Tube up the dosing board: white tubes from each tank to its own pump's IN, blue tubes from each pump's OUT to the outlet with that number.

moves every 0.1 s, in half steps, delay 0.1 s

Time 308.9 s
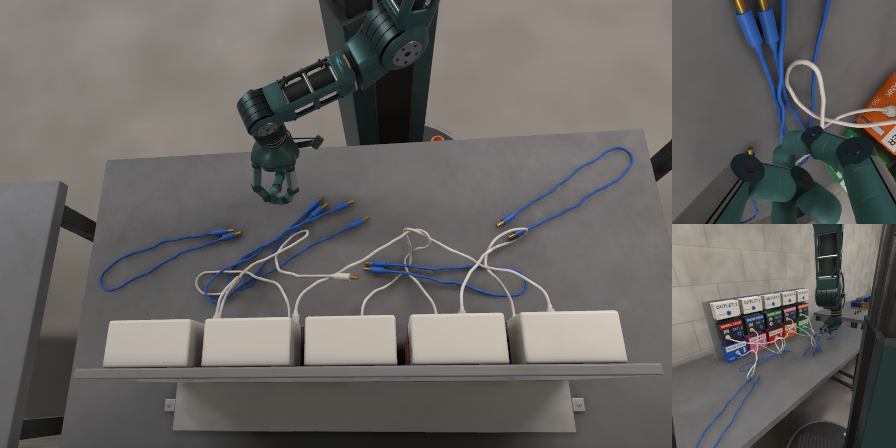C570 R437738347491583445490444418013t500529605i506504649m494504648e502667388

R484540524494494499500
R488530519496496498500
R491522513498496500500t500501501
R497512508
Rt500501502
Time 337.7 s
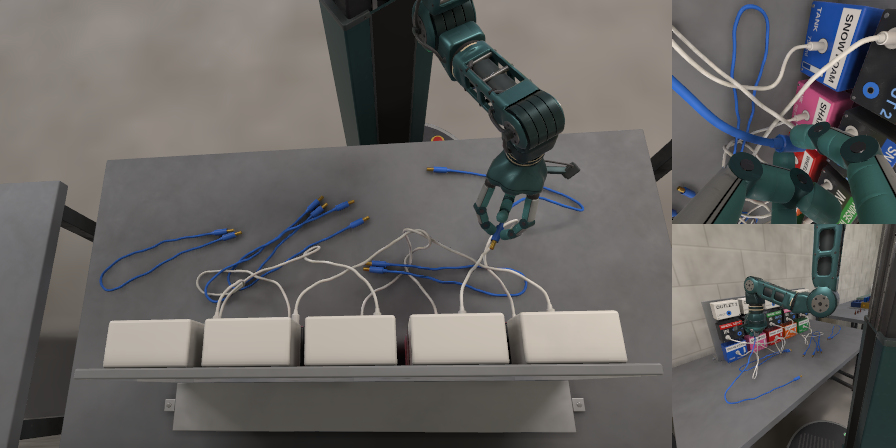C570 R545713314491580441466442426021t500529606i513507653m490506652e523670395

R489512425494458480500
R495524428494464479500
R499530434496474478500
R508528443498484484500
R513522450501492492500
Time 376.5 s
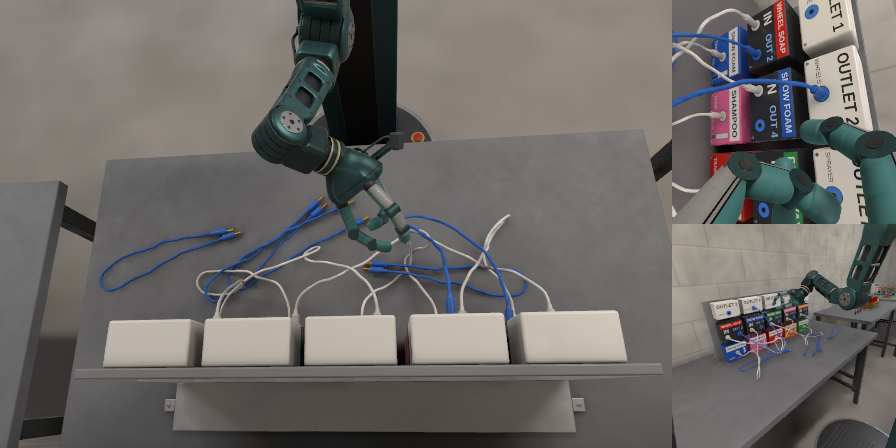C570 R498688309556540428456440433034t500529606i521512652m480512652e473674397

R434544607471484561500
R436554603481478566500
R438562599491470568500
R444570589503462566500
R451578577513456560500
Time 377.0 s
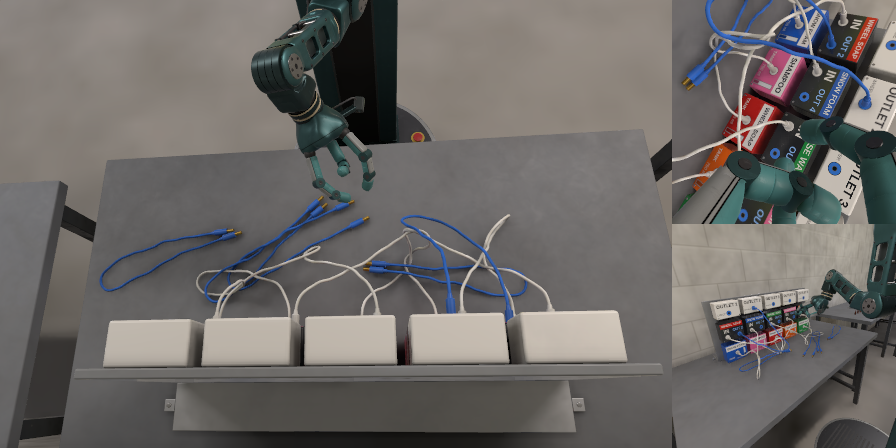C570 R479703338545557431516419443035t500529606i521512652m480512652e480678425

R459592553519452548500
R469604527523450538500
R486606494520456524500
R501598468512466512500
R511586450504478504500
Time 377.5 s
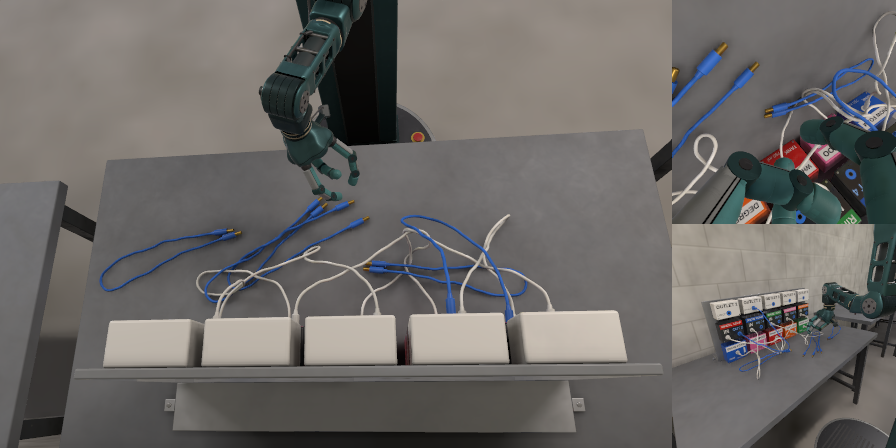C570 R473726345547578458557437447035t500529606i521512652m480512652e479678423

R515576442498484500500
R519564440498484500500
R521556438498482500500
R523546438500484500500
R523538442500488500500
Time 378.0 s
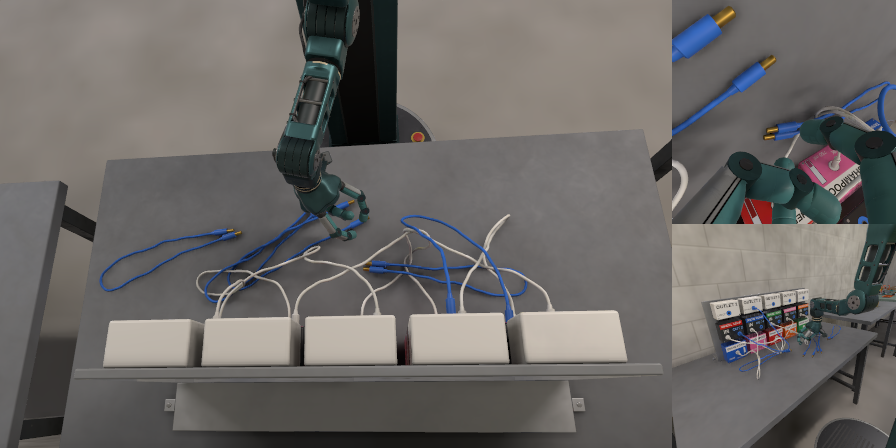C570 R479745328554577467566437459035t500529606i521512652m480512652e474676403

R521528450
R521520458500496502500
R519514466
R516508474
R508504486
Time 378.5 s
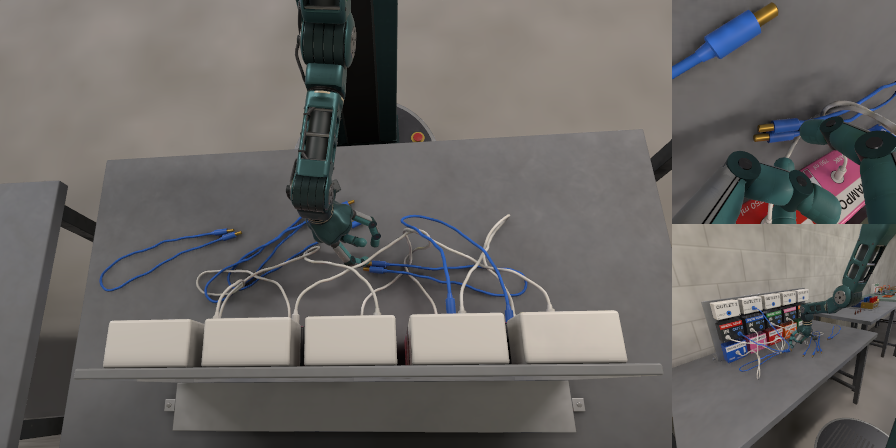C570 R484750319555578469568437461034t500529606i521512652m480512652e474673392

hold
hold
hold
Ri511506500m488507500
hold
Rm491505500
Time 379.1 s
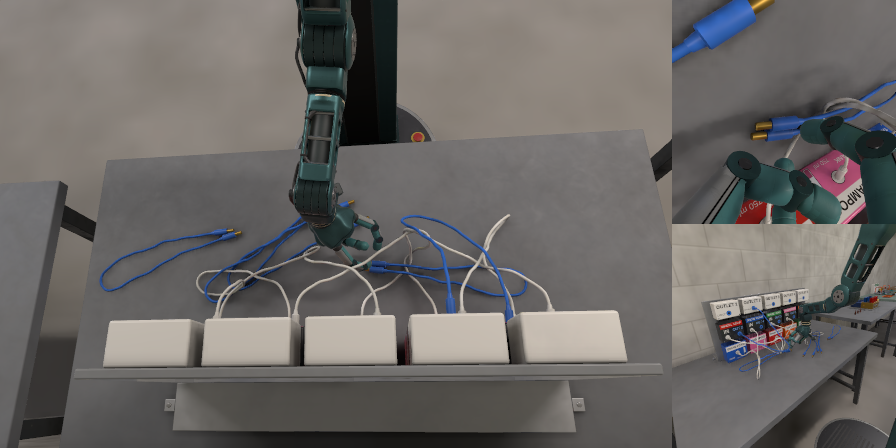C570 R484750317554578469568437461043t500529606i526515652m474515653e474672390

hold
hold
hold
hold
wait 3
R506514486500496500500
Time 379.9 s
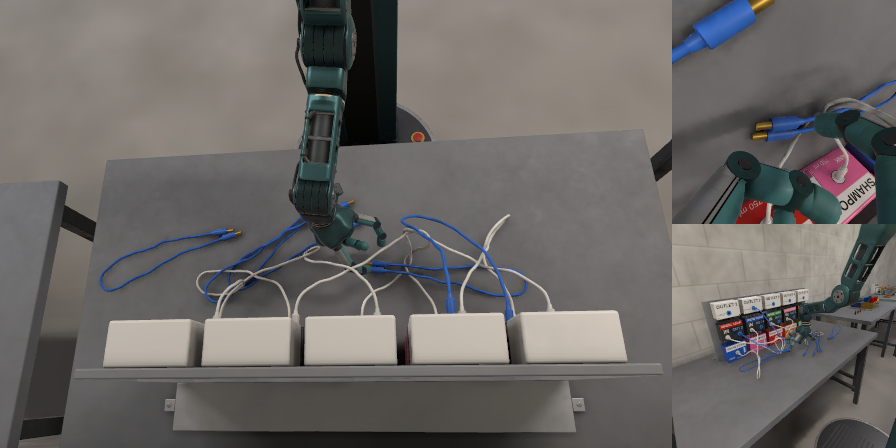C570 R484750317554578469568437461051t500529606i531518652m469518653e474672390

R510528476502494502500
R512534476502492502500
R510534484500494502500
R506528492
R500522498
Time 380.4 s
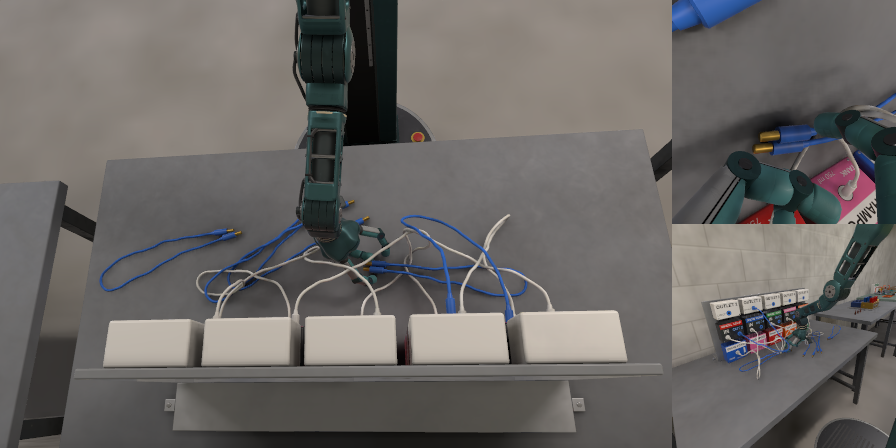C570 R487758313555579472570438464051t500529606i531518652m469518653e473666378

R498512502
hold
hold
hold
Ri489494501m511494500
hold
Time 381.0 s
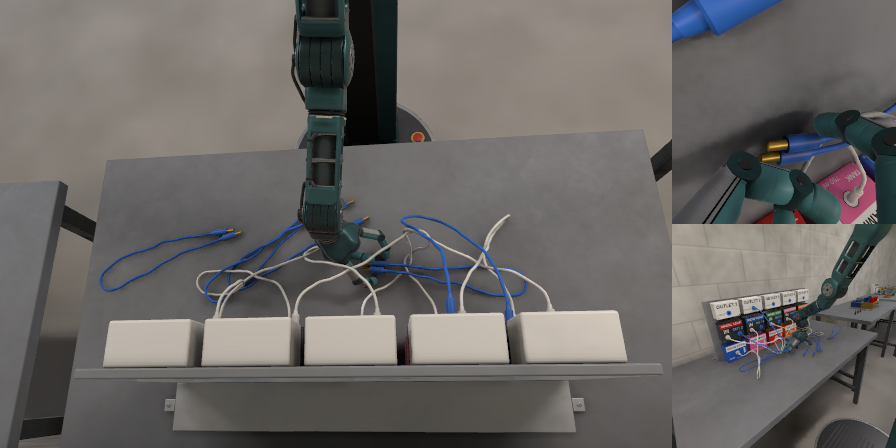C570 R486760313555579472570438464051t500529606i531518652m469518653e473665377

Ri491495500
hold
Ri497498499m503498500
Ri496498498m504497499
Ri495497498m506497498
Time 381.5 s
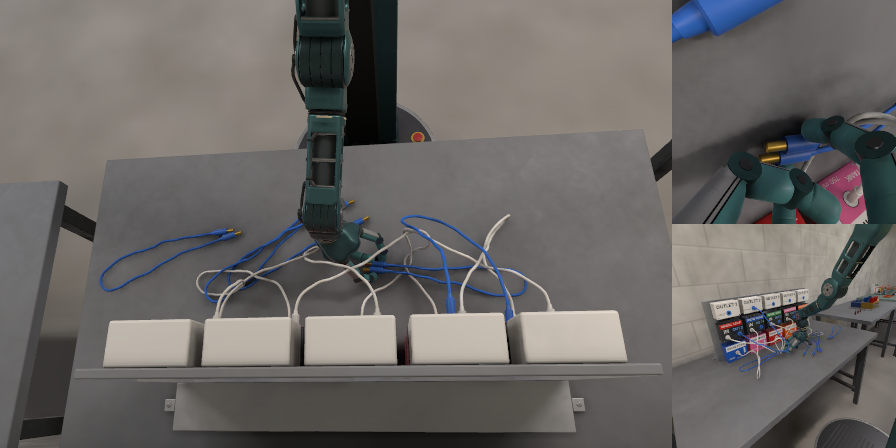C570 R486760313555579472570438464036t500529606i522512653m478513653e473665377

Ri494497498m506496498
Ri494496498m507496497
hold
Rm507496496
hold
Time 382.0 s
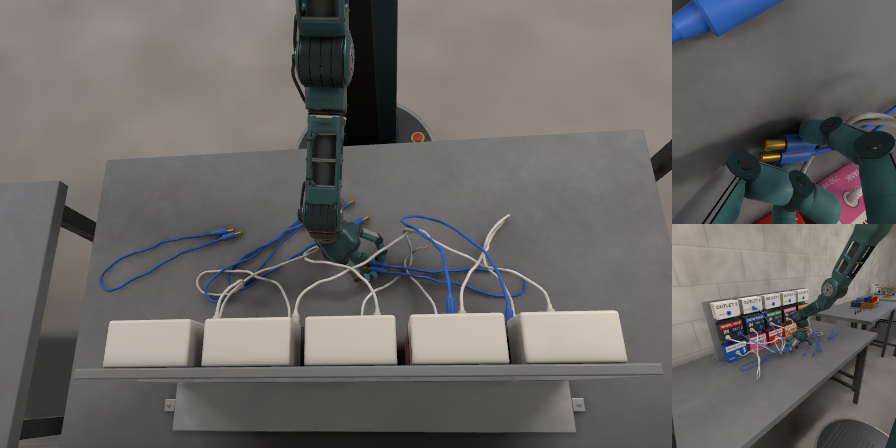C570 R486760313555579472570438464034t500529606i520512652m480512653e473665377

hold
Rm506497497
Rm505497498
R502502506500504500500
R502502516500516500500m505497499
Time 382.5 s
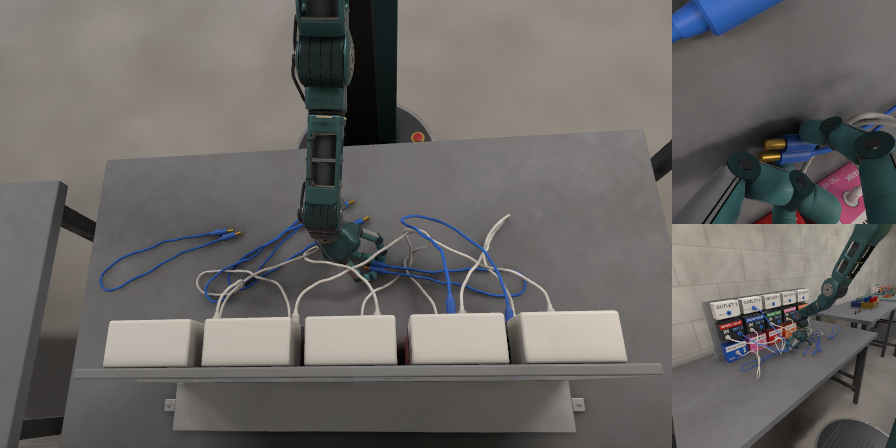C570 R486760313555579471570438464034t500529606i520512652m480512652e473666378

R503502528500524500500m505497500
R503500534500528500500i494497499
R503500534500528500500
R503502532502528500500i496497499m507496497
R507502532502530500500i496498498m507496496
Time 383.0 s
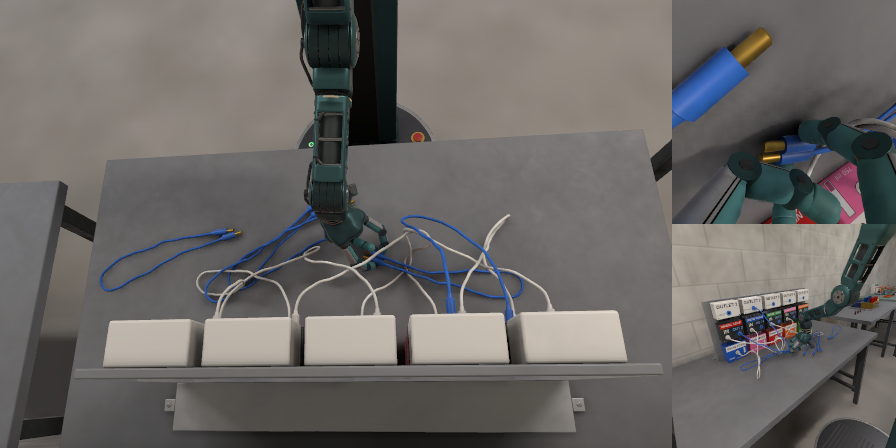C570 R487760320546579460560439448034t500529606i520511653m479512654e476673393

R513502538500534500500i497498497m508495494
R519502544500536500500m508496494
R521502546500536500500i496498497
R521500544500536500500i495497497m505497497
R519500544500538498500i493496497m502499500
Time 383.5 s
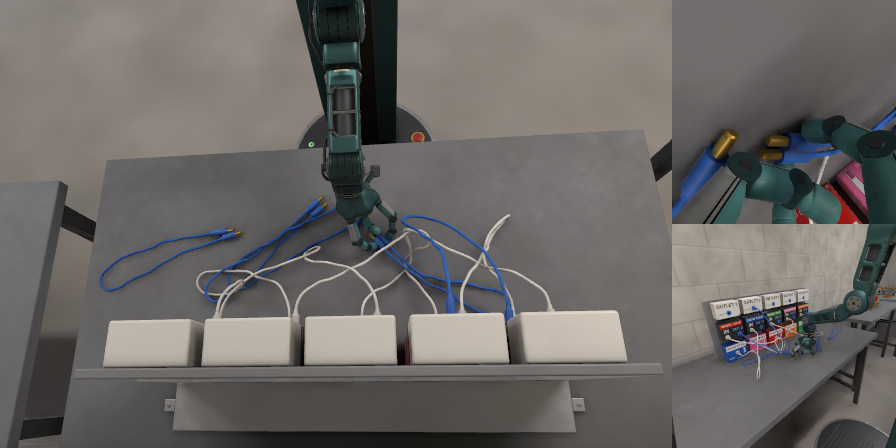C570 R491760331531579448541439432034t500529606i522513652m482510650e478677409

R515500536500530498500i491495498m500500503
R508500520500516500500i490494498m498501505
Ri490494499m499501505
Ri494496500m502499502
Ri498499500m506497497
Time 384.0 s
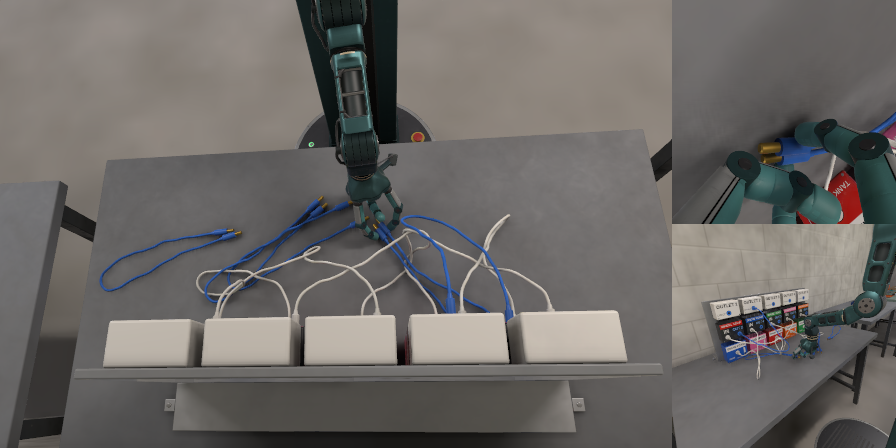C570 R493760336524579443531439427034t500529606i516509653m476514657e479678416

Ri502501500m507496495
Ri506503499m505497495
Ri508505499m505497494
R504502500500502500500i508505499m505497494
R514500510500512500500m505497495
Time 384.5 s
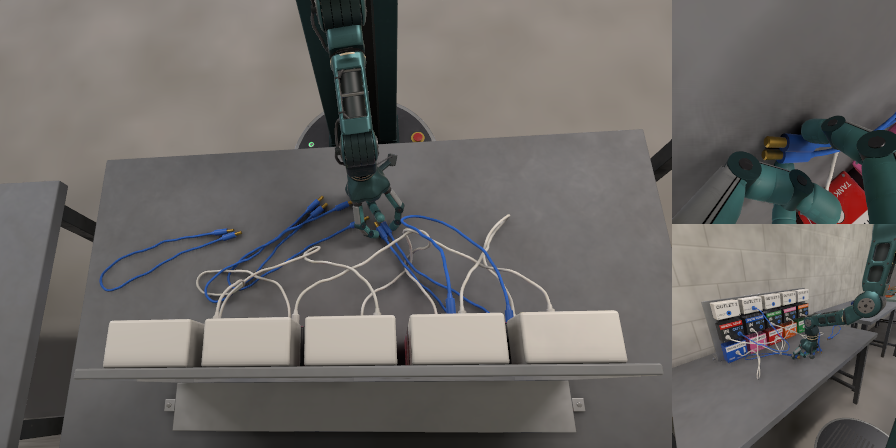C570 R493760336524579443530439427036t500529606i524514652m481511650e479678416

R526500522500524500500i500500501m502499499
R533500537500532500500i496498501m499501503
R535502545500538500500i494497501m497502505
R533500549500542498500m496502505
R531500549500542498500m497502505
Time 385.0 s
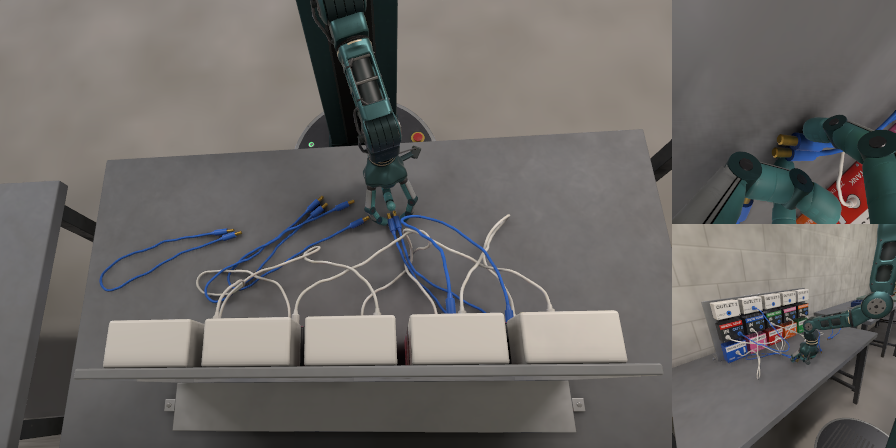C570 R500760344506579439508439422037t500529606i522513653m478513653e477678423

R531500547500542500500
R533500543500540500500m503498500
R537500539500540498500m508495495
R543500533500542498500m508495495
R550500527502544498500m506497496
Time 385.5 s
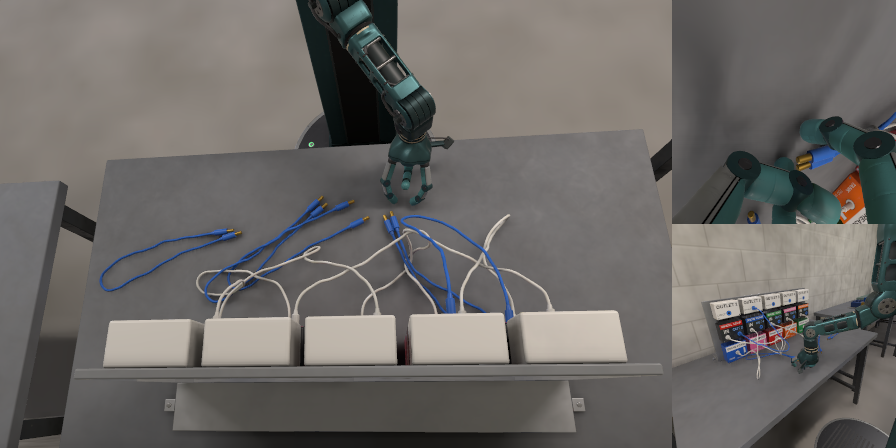C570 R509760355484578440480438424033t500529606i521512653m481511653e476678423

R556500521502546498500m503498498
R562504519502548500500
R570504517500550500500
R578502517500552498500
R584500518500552498500m502499499
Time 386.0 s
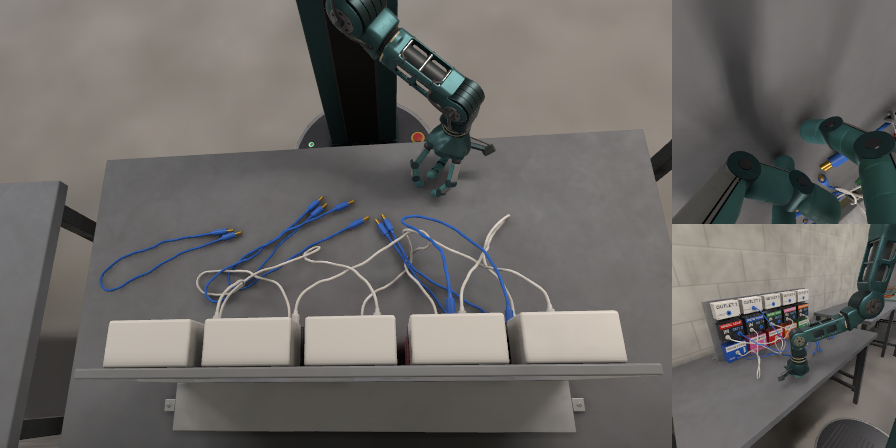C570 R525760361460578452450438440033t500529606i521512653m482510651e490677412

R584496516500544500500
R578492511498534502500
R560492505500524502500
R542496499500518500500
R526504496502516496500
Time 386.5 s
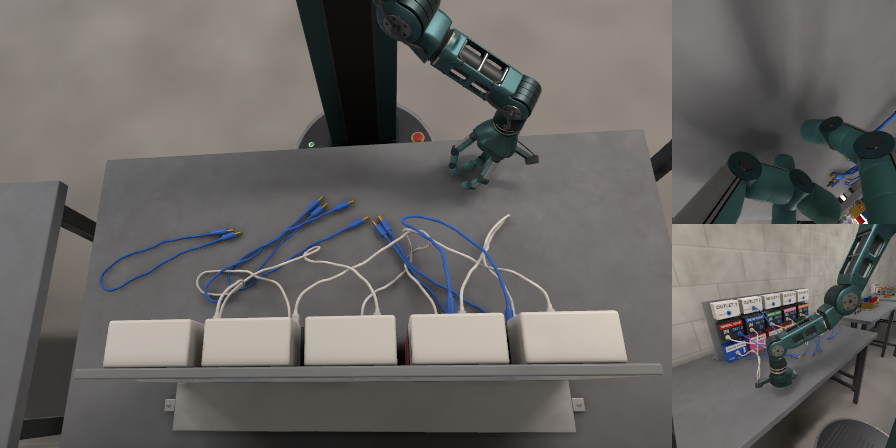C570 R541759363447577464437436456031t500529606i521512653m484509651e508671404

R514508494502512494500
R506506494502508496500
hold
hold
hold
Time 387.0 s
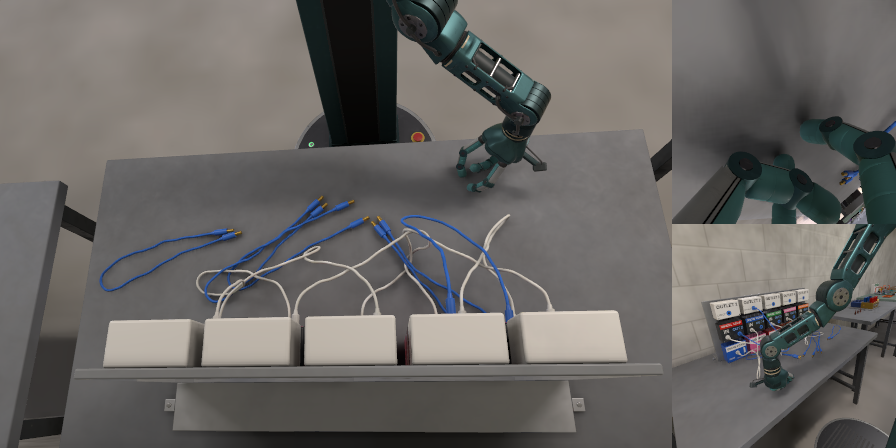C570 R544760363447579469432438461031t500529606i521512653m484509651e515667400

R500488500
R500476500
R500462500
R496454502500498500500
R488450502500492500500
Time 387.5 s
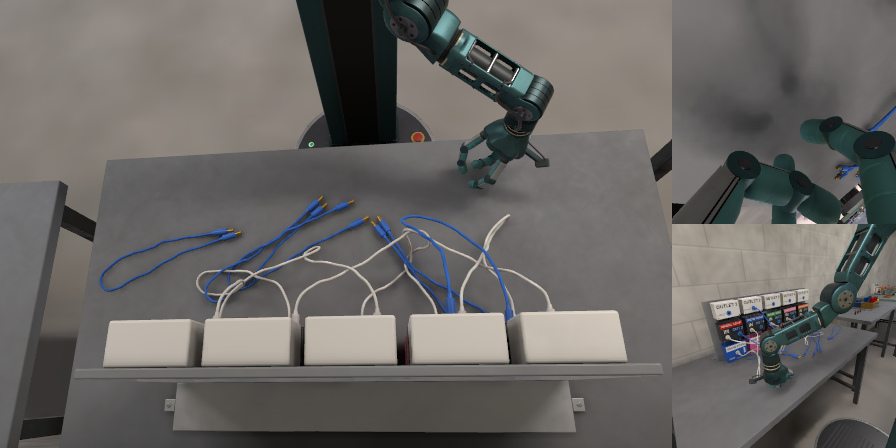C570 R544754363447579469432439461031t500529606i521512653m484509651e511669402

R480454504502484498500
R472458505502478496500
R464462505502472496500
R454464507502464496500
R448466507502458494500
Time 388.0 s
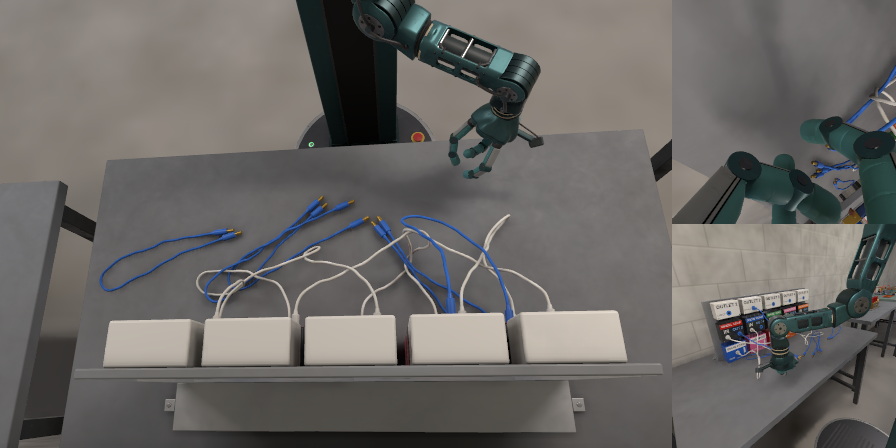C570 R537742364458582460440442445031t500529606i521512653m484509651e494676411

R438470507500450494500
R430476505500446496500
R424482503498444496500
R424488499498448496500
R428496497496452500500
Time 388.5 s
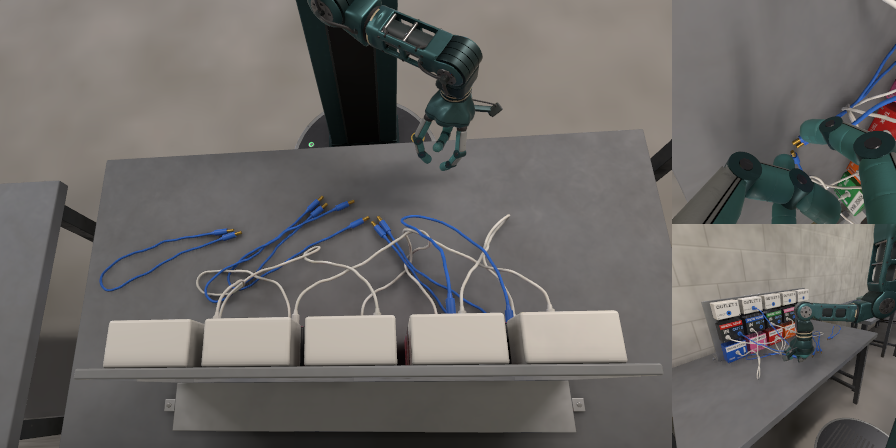C570 R521736365482583448465445425031t500529606i521512653m484509651e477678422

R432502493494456502500
R434508487492458502500
R436512479492462504500
R441516469492464506500
R445522461494466506500
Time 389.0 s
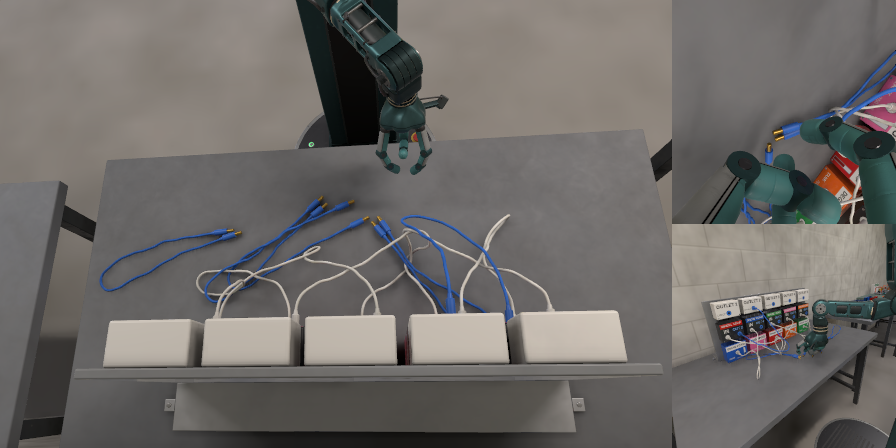C570 R504738361503580441495441420031t500529606i521512653m484509651e468676437

R451528451494466506500
R459532443494464506500
R467534435494464506500
R475534432496464504500
R487528436498466502500
